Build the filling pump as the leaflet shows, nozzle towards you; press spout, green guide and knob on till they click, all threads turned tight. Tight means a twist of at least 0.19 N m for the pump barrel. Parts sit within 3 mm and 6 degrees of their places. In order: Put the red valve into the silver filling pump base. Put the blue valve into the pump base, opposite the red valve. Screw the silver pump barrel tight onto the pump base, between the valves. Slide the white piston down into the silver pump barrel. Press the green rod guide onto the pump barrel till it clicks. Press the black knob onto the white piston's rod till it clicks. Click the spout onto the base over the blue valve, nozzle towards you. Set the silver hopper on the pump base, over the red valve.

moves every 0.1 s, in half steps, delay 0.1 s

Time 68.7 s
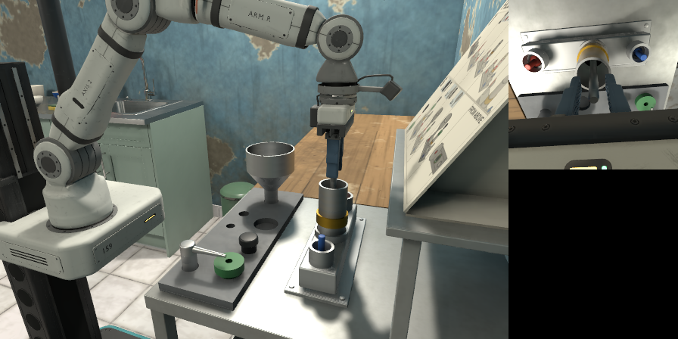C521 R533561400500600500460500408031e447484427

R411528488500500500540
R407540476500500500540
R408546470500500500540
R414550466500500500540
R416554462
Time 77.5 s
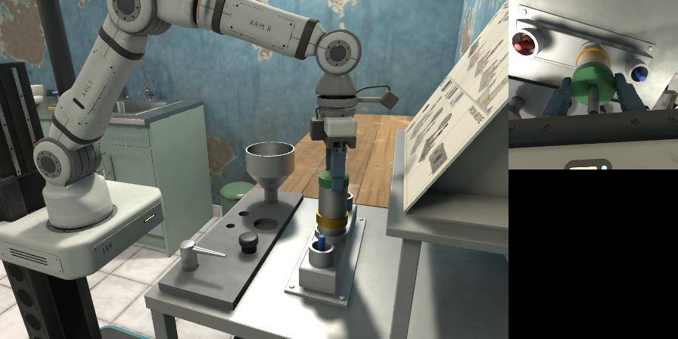C521 R534566400501600500494500400055e449485427

R500534500
R500536500
hold
hold
R500516500
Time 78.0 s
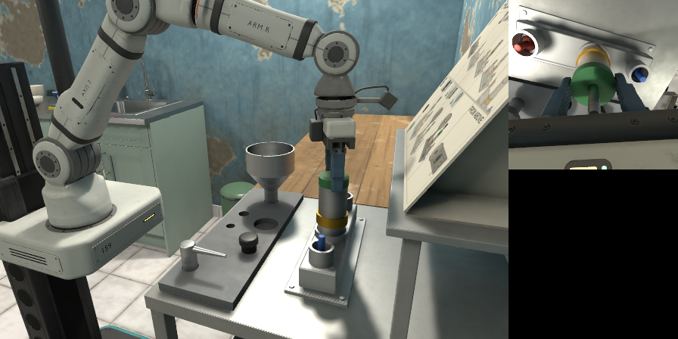C521 R534566400502600499494500400055e449485427

R500500500
R500496500
R500496500500500502518
hold
hold
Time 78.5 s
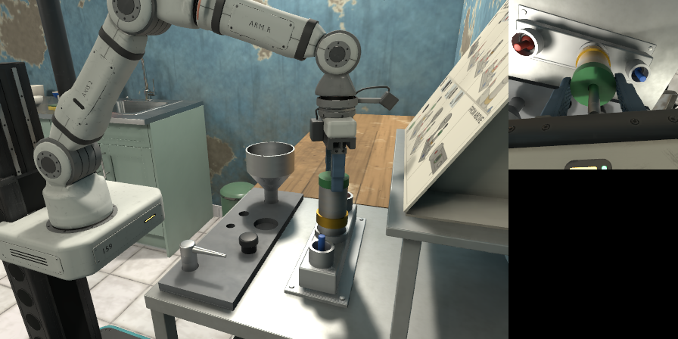C521 R534566400501600500494500400055e448485427

hold
hold
R498500500
hold
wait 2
R482502501500504500500
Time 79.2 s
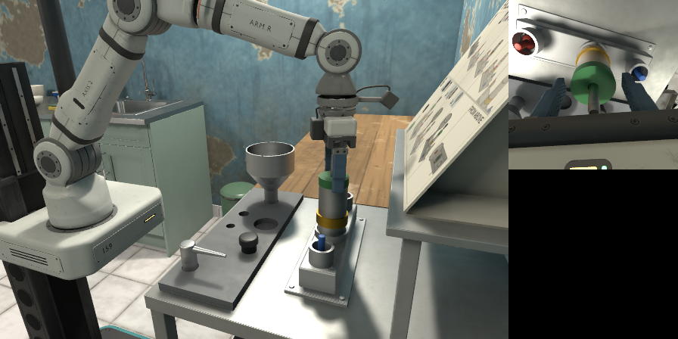C521 R534565400500600500494500400073e448485427

R460508502500508500484
R434518501500514500500
R418532502500518500500
R412542502500524500500
R412548502500526500500
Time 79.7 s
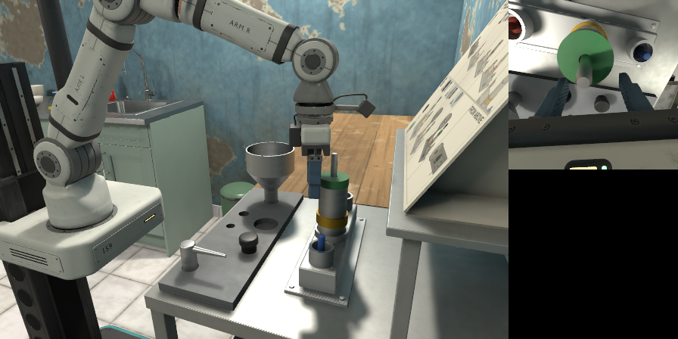C521 R522570400500600500485500401061e440479428

R414550502500528502500
R418550502500526502500
R424544502500520500500
R432536501500514500500
R450522502
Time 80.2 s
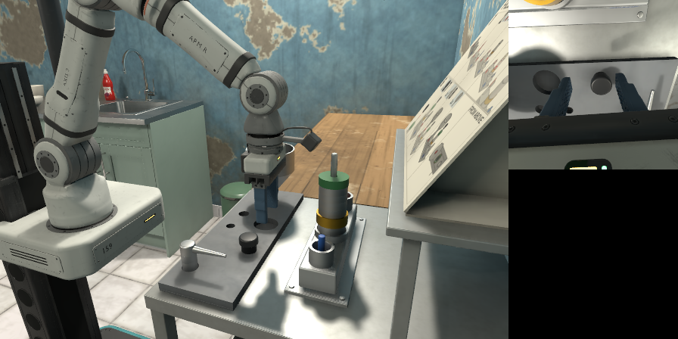C521 R501582401500600500463500407057e429472429

R468512502
R486504501
hold
R500500500
hold
R500502500
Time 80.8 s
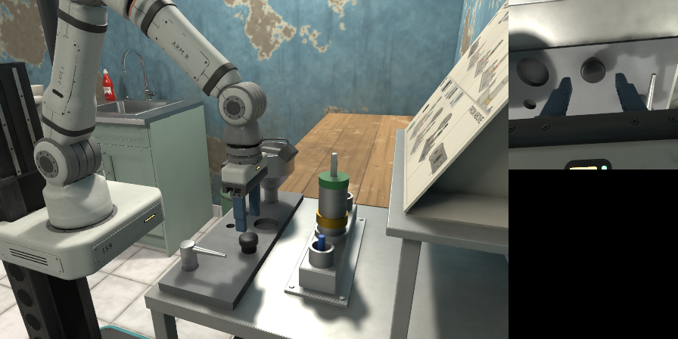C521 R493586401500600500460500408057e426471429

R498514500
R498530500
R498542500
R500548500
R500544500
